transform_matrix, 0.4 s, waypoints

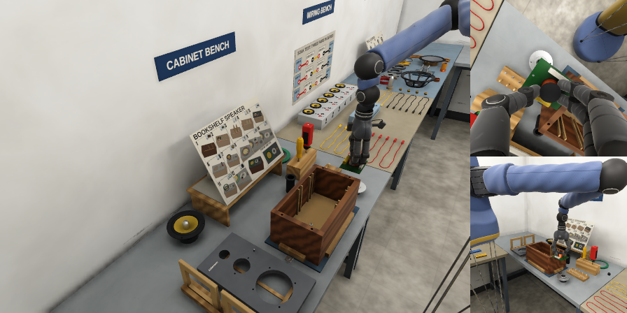R 476 -435 206, 0 0 -100, -36 93 0, 29, tips 0 -25 176, 15 25 178, -15 26 178. Base. Camera 437 629 890, 40 -73 -56, -90 -44 -6
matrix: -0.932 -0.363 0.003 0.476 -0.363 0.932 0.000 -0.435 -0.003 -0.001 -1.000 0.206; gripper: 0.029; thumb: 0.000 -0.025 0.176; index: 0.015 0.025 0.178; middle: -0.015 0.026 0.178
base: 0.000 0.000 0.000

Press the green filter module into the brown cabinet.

matrix: -0.935 -0.356 0.002 0.526 -0.356 0.935 0.001 -0.296 -0.002 0.000 -1.000 0.228; gripper: 0.014; thumb: 0.000 0.001 0.164; index: 0.015 0.004 0.170; middle: -0.015 0.004 0.170
